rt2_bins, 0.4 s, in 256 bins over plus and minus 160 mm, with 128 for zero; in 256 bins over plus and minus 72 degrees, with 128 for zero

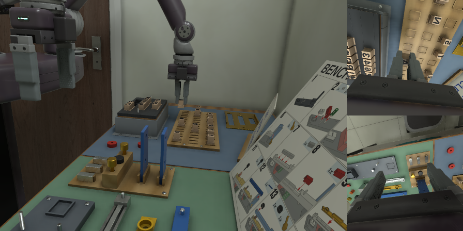R 281 -225 199, 0 0 -100, -1 100 0, 94. L 467 207 87, 1 0 -100, 100 1 1, 16. Base. Camera 551 -617 292, -12 95 -30, 99 15 5

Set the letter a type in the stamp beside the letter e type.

0 128 128 128 128 128 128 0 63 113 151 124 131 128 255 128 128 128
